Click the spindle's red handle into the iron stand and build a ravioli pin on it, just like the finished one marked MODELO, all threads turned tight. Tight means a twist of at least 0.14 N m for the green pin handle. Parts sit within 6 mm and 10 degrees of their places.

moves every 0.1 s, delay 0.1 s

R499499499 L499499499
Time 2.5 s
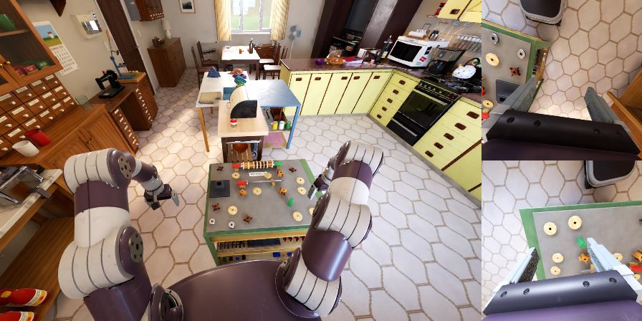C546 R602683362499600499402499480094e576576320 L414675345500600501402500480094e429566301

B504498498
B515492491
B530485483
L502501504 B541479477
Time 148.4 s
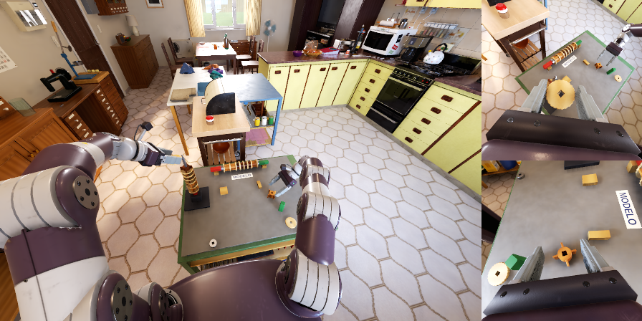C546 R546694379432569476466500594071e567616338 L436615365548569554576498435057e435552275

hold
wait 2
R498499499 L499500498
hold
hold
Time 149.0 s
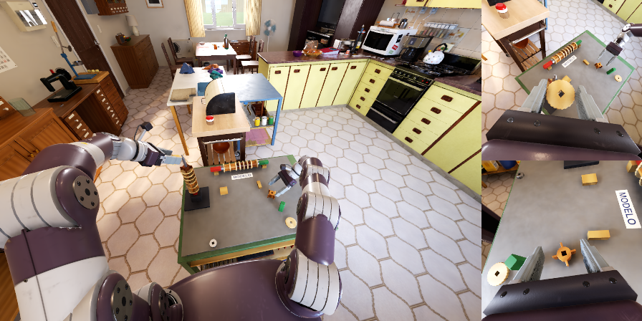C546 R545694379432570476467500594071e567616338 L435615365548569554576498435057e435552275

hold
R498504499 L501499503
R496510499 L504500508
R495515498 L507500515
R496517498 L508500520
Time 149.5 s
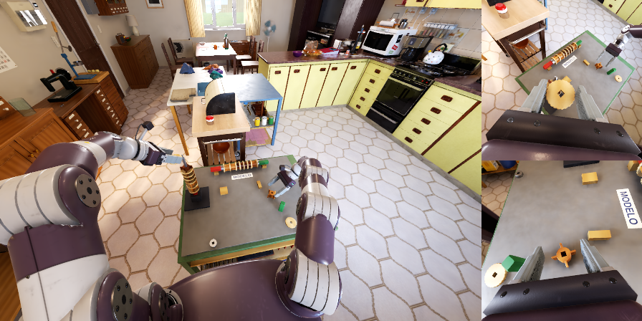C546 R545697379432570476466500594071e566619338 L437616368548569554575498434057e435553278

R497515498 L507501519
R499509499501500500477 L505503514501499500500
L503505507
R499500498 L501507502
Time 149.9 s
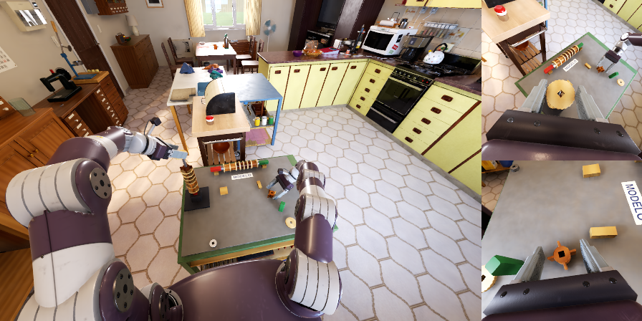C546 R544702378432570476466499594054e566623338 L440617375548569554576499435057e435555282

L500506499
L499505499
R500499499500500500493
R500499499500500500504
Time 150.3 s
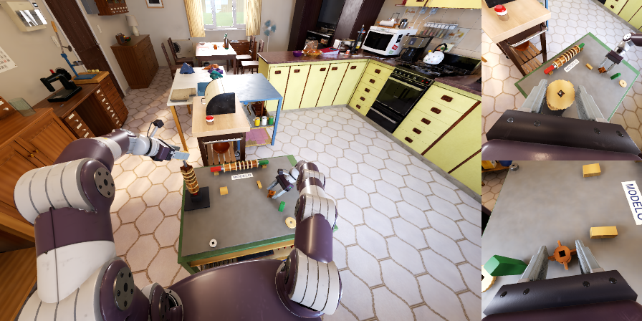C546 R544702378432570476466499594053e566623338 L440620376548569554576499435057e434556283

hold
hold
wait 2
R499494499 L500502499
R498488499 L500507499
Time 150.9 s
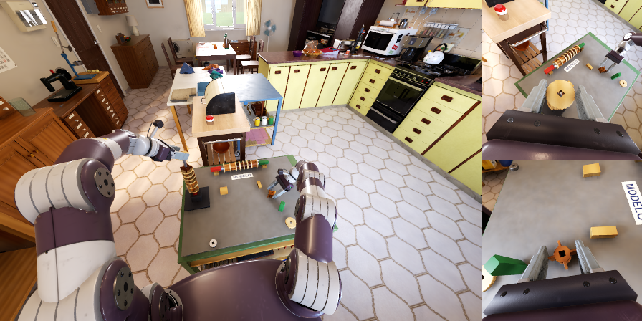C546 R544702378432570476467499594053e566622338 L440620376548569554576499435057e434556283

R493480499 L500516499
R487473498500501500500 L500524498
R479466497500502500500 L500529498
R471461497500503500500 L500527498
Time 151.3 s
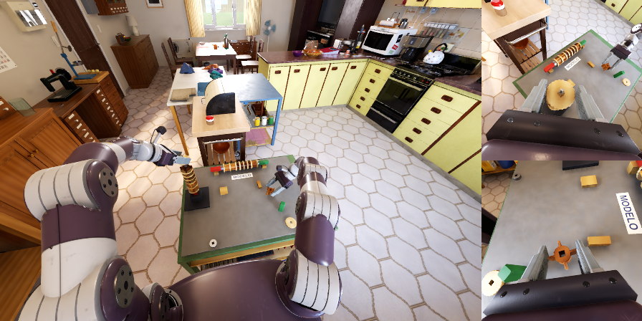C546 R538692378432570478468499595053e563610338 L440629376548569554576499435057e434560285

R463459496499503500500 L500519498
R457458495499503501500 L500510499500500500517
R454459495500503501500
R453459495500504501500
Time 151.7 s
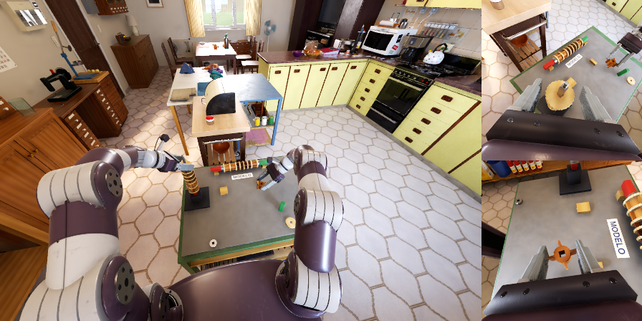C546 R522675377431570481473500596053e553591334 L440635376548569554576499435074e433562287

R453459495500504501500
R454459496500504501500 L499499498
R453459496500504501500 L497498495
R453460495499504501500 L494497491
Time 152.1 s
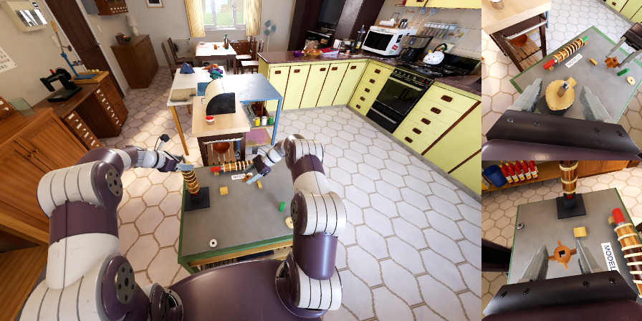C546 R502658375430570485479499598053e543577328 L440635375548569554576499435074e433562287

R453459495499504500500 L489496484500501500500
R453459496500504500500 L487497478500503500491
R453459496500504501500 L488503470500508500500
R454459495500504501500 L492510464500513500488
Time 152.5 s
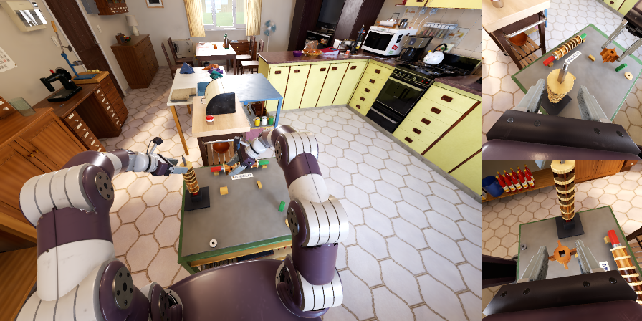C546 R483642374430570489485500599053e533567321 L435635367550569552573499431065e431560283

R454459496500504501500 L500520461500518500500
R455460496500504501500 L510529461500522500500
R455460496500504501500 L519537462499525500500
R457462496501504501500 L524541464499525500500
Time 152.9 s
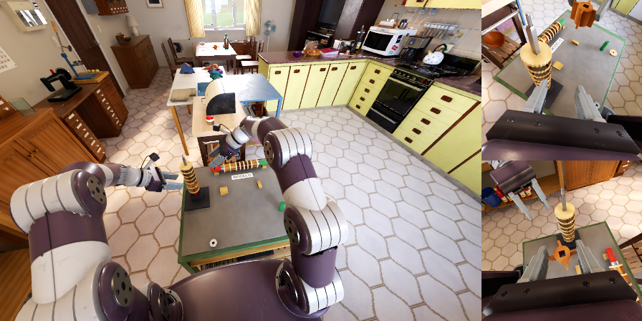C546 R463625372429570493490500600053e525561315 L438646351563569535549500413053e428564283

R462466496501504501500e491495494 L528543465500525500500e499524513
R469472496500503501500 L530544466500525500500
R479480497500502500500 L530543466499525501500
R487486499 L529542468499524501500
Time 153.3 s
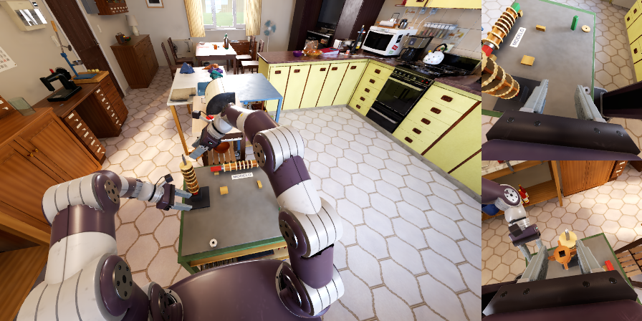C546 R449613371429570496495500600053e520559312 L449664337571569510515500401053e428573289

R494493499500501501500 L528543468500524500500
L527543467500524500500
R501499499 L527542468500524500500
L526540469500523500500
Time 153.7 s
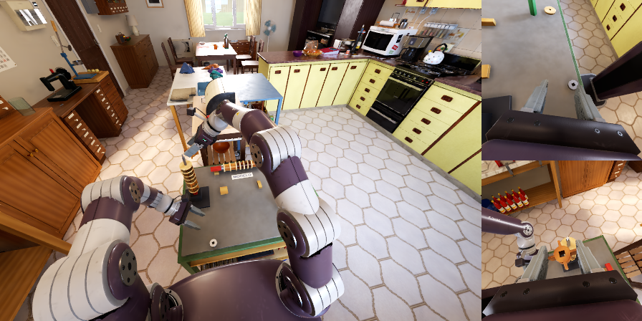C546 R447612371428570497496500600053e519559312 L461683324571569485479500402053e431585297

L523536472500520500500
L518529478500516501500
L512520484500512501500
L508513489501508500500
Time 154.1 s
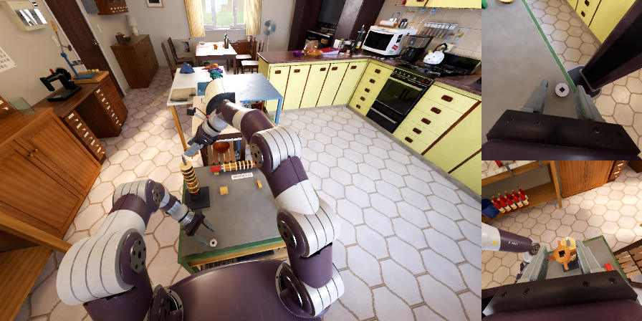C546 R447612371428570497496500600053e519559311 L469696314564569467455499411053e437594303

L504506495
L502501498500501500500
L500499499
hold
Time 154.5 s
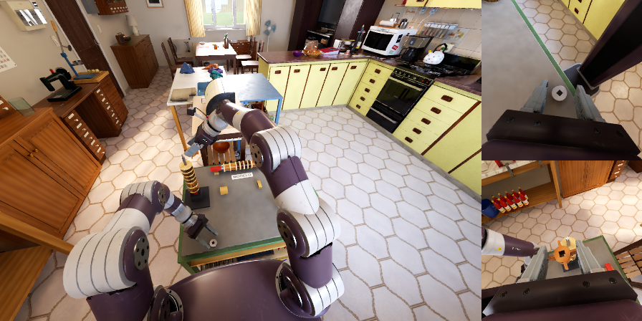C546 R447612371428570497496500600053e519559312 L470698313563569465452499412053e438596304

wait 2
R501499498 L501499500
R502499498
hold
L501499499
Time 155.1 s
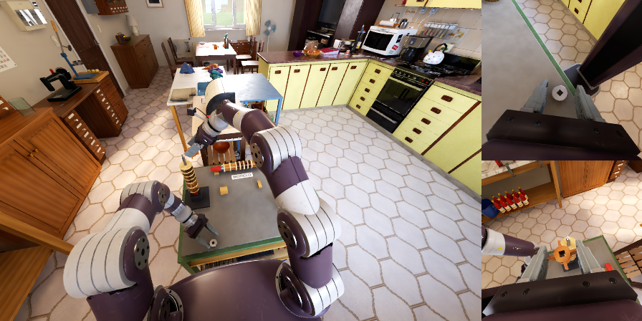C546 R448612371428570497496500600053e519559311 L470698313563569465452499412053e438596304

hold
hold
R496499500
R490500501
R482500504
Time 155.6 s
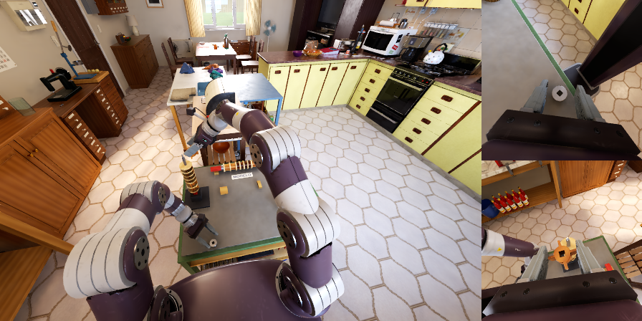C546 R446612371428570497495500600053e518560312 L470698313563569465452499412053e438596304

R477500505
R478502505
R482503504
R489505502
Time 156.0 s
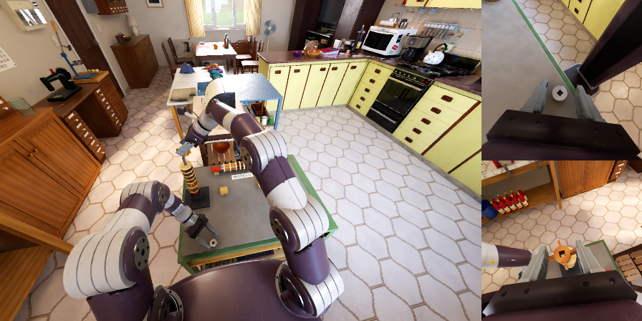C546 R437613374429570496495500600053e513565316 L470698313563569465452499412053e438596304

R496506500
R501506499
R501504499
R501502499500499500500
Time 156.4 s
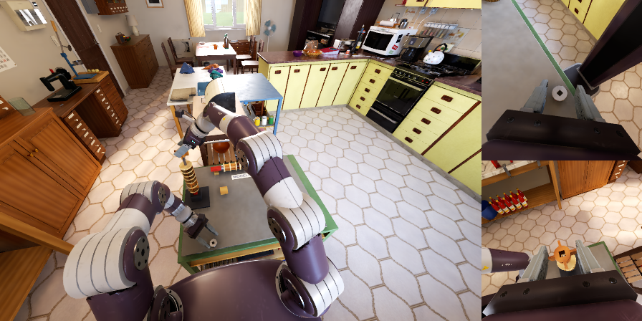C546 R435616374428570497496500600053e512566317 L470698313563569465452499412053e438596304

hold
hold
hold
R501502499
R501506499
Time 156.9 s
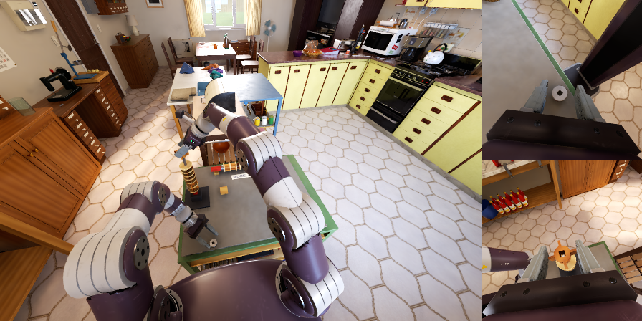C546 R435616374428570496495500600053e512567317 L470698313563569465452499412053e438596304

R501514499
R501521498
R501524498
R501523498
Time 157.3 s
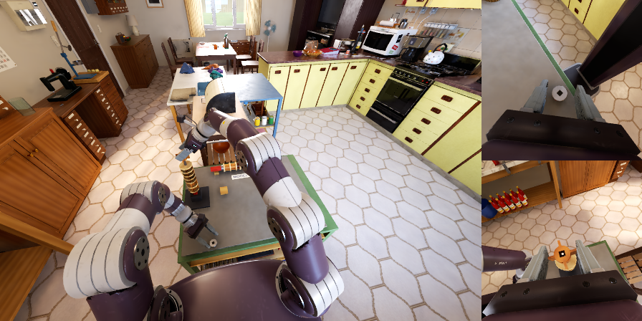C546 R435623374428570496495500600053e511569318 L470698313563569465452499412053e438596304

R501515499
R501508499500500500517
hold
R501500499
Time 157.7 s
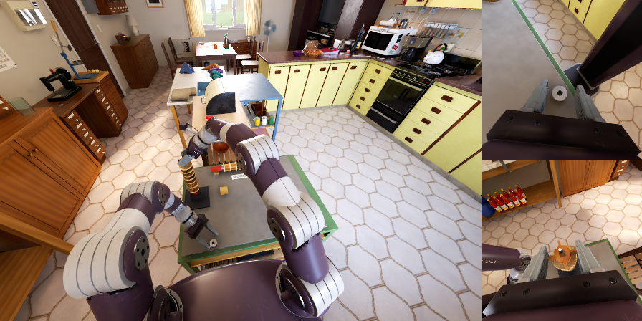C546 R435629374428570496495500600069e511570318 L470698313563569465452499412053e438596304

hold
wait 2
R505498499
R512497499
R521496498
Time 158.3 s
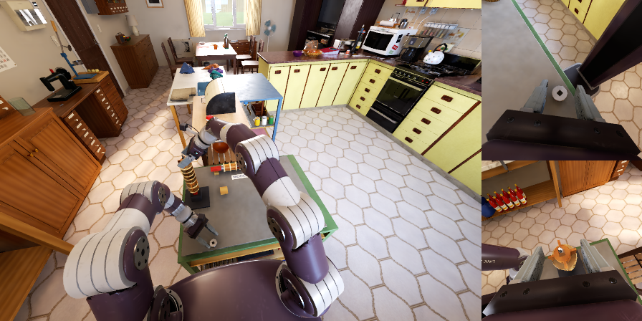C546 R437629374428570496495500600070e512569318 L470698313563569465452499412053e438596304

R528496498
R537500495500501500500
R544506492
R549513488500502499500
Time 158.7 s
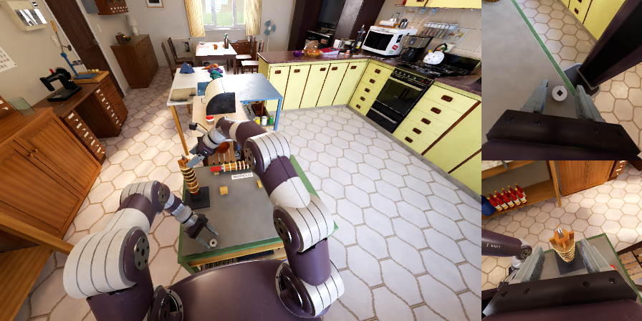C546 R450629373428569497496500600070e520564315 L470698313563569465452499412053e438596304

R550519485500502499500
R550524482500502499500
R551527481500502499500
R552528480499503499500
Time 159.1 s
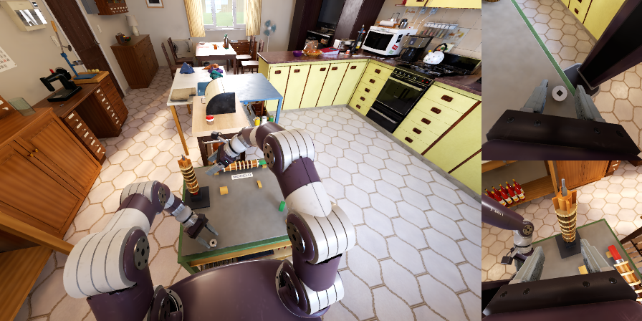C546 R471638367428569500499499600070e530560310 L470698313563569465452499412053e438596304

R551527480499503500500
R551527480500502500500
R551528481500502499500
R551528481499502499500
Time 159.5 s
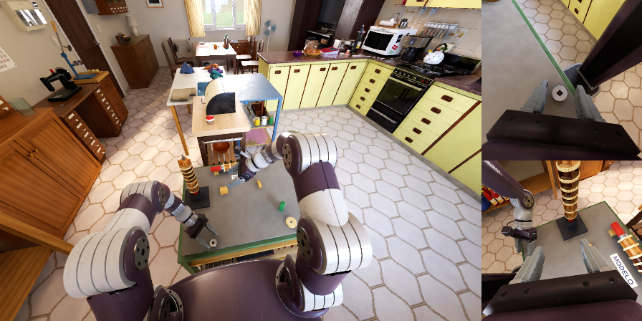C546 R492649359428569503504499600070e540561308 L470698313563569465452499412053e438596304

R551528480499502499503
R551527480500503499500
R551528480500503499500
R551528481500502499500
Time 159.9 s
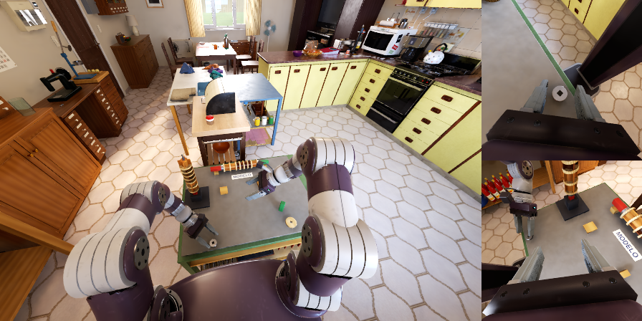C546 R514661351428569506508499600073e551565309 L470698313563569465452499412053e438596304

R551528481499502499500
R551528481499503499500
R551528481500503499500
R550529481500503499500
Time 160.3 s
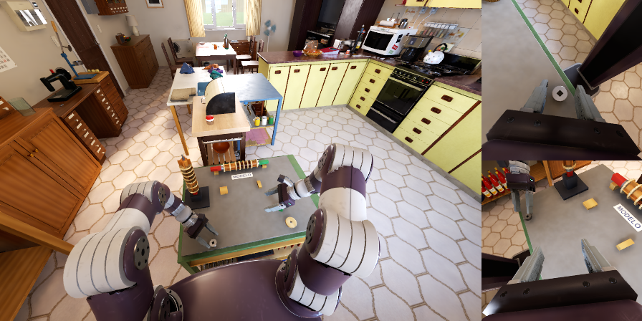C546 R535673344428569509512500599073e566573309 L470698313563569465452499412053e438596304

R549530482500503499500
R546533486500503499500
R542535491499504498500
R534534496499505498500
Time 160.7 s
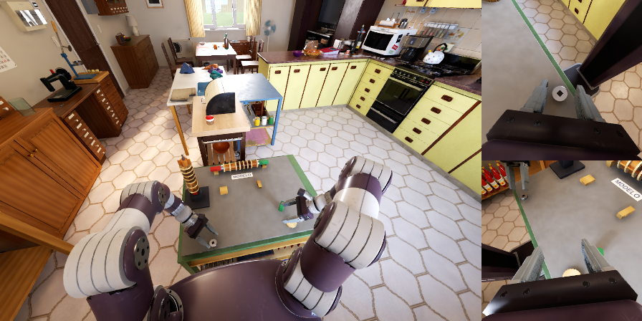C546 R555686338428569512517500599073e581584309 L469698313563569465452499412053e437596304

R526530500500505499500
R517524502500504499500
R510516502500503499500
R504508501
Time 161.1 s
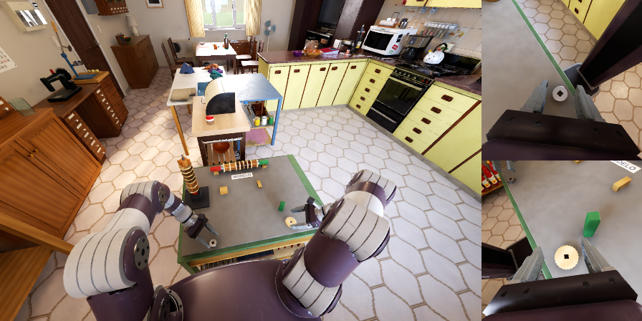C546 R565698338429569516523500597073e587594309 L469698313563569465452499412053e437596304

hold
hold
hold
hold
